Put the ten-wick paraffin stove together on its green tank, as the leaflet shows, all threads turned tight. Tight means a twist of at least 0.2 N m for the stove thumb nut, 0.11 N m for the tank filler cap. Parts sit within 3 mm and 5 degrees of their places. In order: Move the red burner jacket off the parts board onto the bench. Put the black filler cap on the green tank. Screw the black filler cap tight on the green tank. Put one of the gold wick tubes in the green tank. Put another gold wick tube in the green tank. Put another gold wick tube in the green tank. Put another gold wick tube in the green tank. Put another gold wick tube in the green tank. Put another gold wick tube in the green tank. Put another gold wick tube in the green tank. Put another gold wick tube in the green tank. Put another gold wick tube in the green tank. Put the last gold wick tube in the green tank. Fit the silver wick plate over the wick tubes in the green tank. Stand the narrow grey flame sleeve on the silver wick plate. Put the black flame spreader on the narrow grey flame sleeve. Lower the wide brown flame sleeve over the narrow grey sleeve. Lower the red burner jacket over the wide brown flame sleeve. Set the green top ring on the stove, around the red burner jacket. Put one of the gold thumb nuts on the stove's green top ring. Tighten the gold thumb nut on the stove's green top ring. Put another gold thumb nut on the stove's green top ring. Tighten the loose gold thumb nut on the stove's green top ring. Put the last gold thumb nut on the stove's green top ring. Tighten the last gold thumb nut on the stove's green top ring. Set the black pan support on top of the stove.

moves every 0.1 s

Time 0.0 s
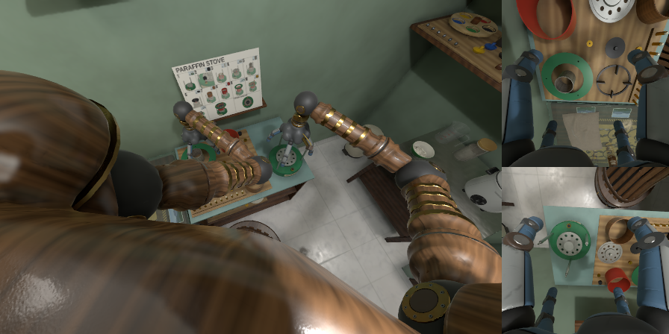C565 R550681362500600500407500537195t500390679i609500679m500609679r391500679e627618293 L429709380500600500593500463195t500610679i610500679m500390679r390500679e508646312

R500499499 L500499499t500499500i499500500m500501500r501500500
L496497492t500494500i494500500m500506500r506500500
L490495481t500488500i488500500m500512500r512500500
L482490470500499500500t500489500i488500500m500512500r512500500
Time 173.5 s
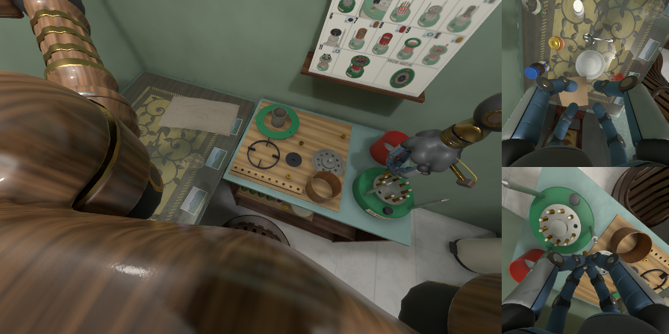C565 R634637310499600500415499552007t500486678i513500679m500512679r486499679e673562215 L327587293500600500576500565050t500535679i535500678m500465678r466500678e397542364

R532519479500494499500
R519536477500497499500
R509542481e496521484
R504539487
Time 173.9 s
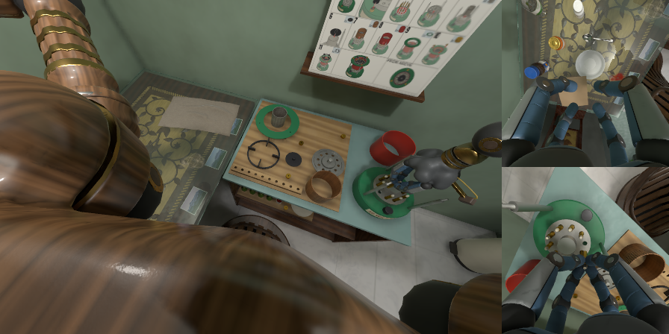C565 R642652302499600500412499548007t500486678i513500679m500512679r486499679e671569203 L327587293500600500576500565050t500535679i535500678m500465678r465500678e397542364

R501531494500500499500
R499524497
R499513499
hold
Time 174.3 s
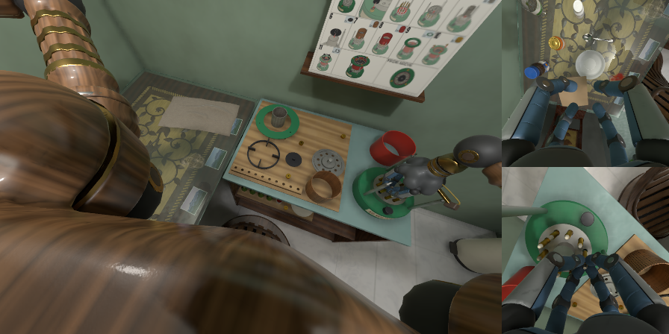C565 R642661301500600500412500548007t500486678i513500679m500512679r486499679e671575202 L327587293500600500576500565050t500535679i535500678m500465678r466500678e397542364

hold
Rr513500492
hold
hold
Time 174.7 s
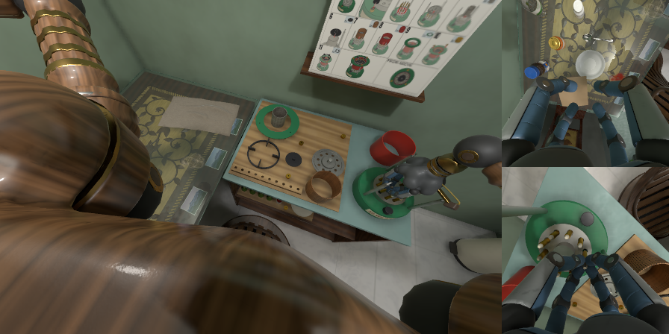C565 R642660301500600500412500548007t500486678i513500679m500512679r486499678e671575202 L327587293500600500576500565050t500535679i535500678m500465678r466500678e397542364

R500506498
R500511498501500500500
R500512499
R500510499
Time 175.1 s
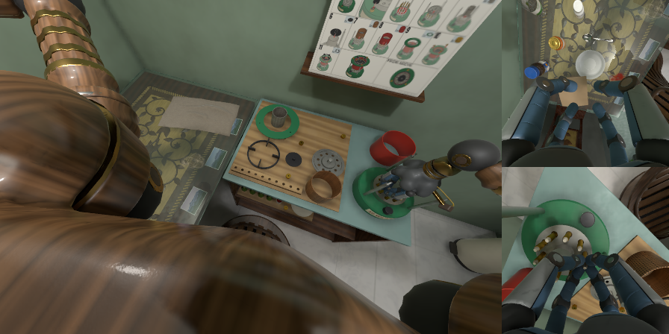C565 R642664301500600501412500548007t500486678i513500679m500512679r486499678e670578201 L327587293500600500576500565050t500535679i535500678m500465678r466500678e397542364

R499510499
R500510499
hold
R500501499
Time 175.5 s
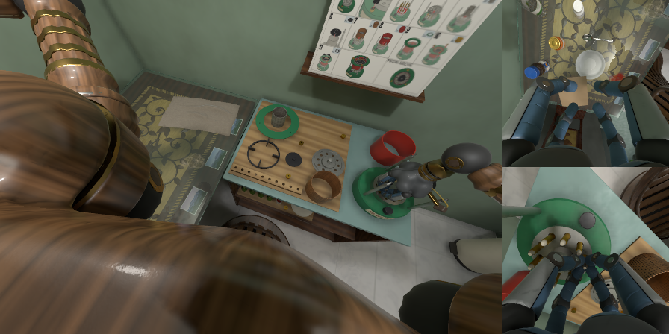C565 R641668301500600501412500548007t500486678i513500679m500512679r486499678e670580201 L327587293500600500576500565050t500535679i535500678m500465678r466500678e397542364

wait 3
Rt500504498i495500497m500494497r506500497
Rt500499500i499500500m500499500r501500500
Ri501500500m500501500r499500500
Rt500498500i501500500m500502500r499500500
Ri502500499m500502499r498500499
Rt500497499i503500499m500503499r497500499
